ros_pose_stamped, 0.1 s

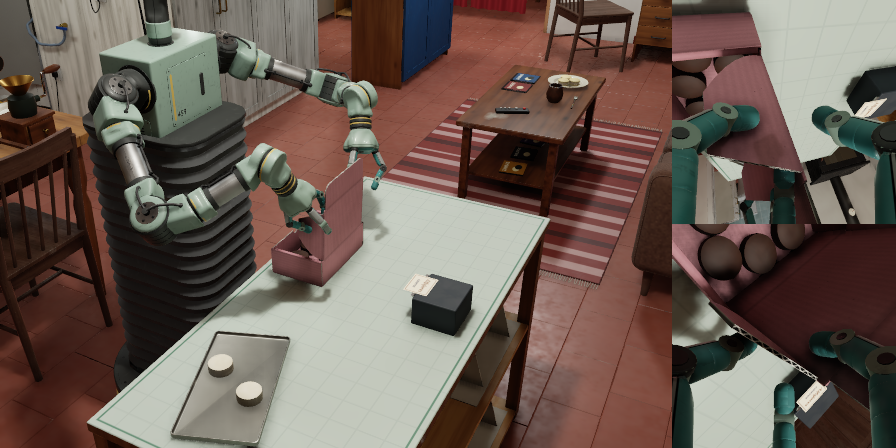R 557 -111 189, 27 49 -83, 80 37 47, 48, tips 0 -32 146, 26 15 146, -29 17 147. L 558 118 189, 27 -49 -83, 86 50 -2, 48, tips 0 33 147, 28 -14 146, -27 -16 146. Base. Camera 1350 -1463 1097, -42 76 -50, 88 48 -1
right_pose: {position: {x: 0.5574, y: -0.1105, z: 0.1886}, orientation: {x: -0.480, y: -0.827, z: -0.292, w: 0.009}}
right_gripper: {position: 0.0477}
right_thumb: {thumb_x: 0.0000, thumb_y: -0.0318, thumb_z: 0.1464}
right_index: {index_x: 0.0263, index_y: 0.0154, index_z: 0.1464}
right_middle: {middle_x: -0.0287, middle_y: 0.0167, middle_z: 0.1467}
left_pose: {position: {x: 0.5583, y: 0.1182, z: 0.1894}, orientation: {x: 0.475, y: 0.831, z: -0.152, w: 0.248}}
left_gripper: {position: 0.0475}
left_thumb: {thumb_x: 0.0000, thumb_y: 0.0329, thumb_z: 0.1468}
left_index: {index_x: 0.0277, index_y: -0.0140, index_z: 0.1458}
left_middle: {middle_x: -0.0272, middle_y: -0.0156, middle_z: 0.1464}
base: {forward: 0.0000, left: 0.0000, turn_left: 0.000}

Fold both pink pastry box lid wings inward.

right_pose: {position: {x: 0.5535, y: -0.1052, z: 0.1887}, orientation: {x: -0.537, y: -0.780, z: -0.320, w: -0.007}}
right_gripper: {position: 0.0510}
right_thumb: {thumb_x: 0.0000, thumb_y: -0.0330, thumb_z: 0.1473}
right_index: {index_x: 0.0273, index_y: 0.0204, index_z: 0.1464}
right_middle: {middle_x: -0.0289, middle_y: 0.0161, middle_z: 0.1460}
left_pose: {position: {x: 0.5543, y: 0.1123, z: 0.1895}, orientation: {x: 0.410, y: 0.854, z: -0.153, w: 0.281}}
left_gripper: {position: 0.0500}
left_index: {index_x: 0.0266, index_y: -0.0202, index_z: 0.1470}
left_middle: {middle_x: -0.0297, middle_y: -0.0140, middle_z: 0.1467}
base: {forward: 0.0000, left: 0.0001, turn_left: -0.001}
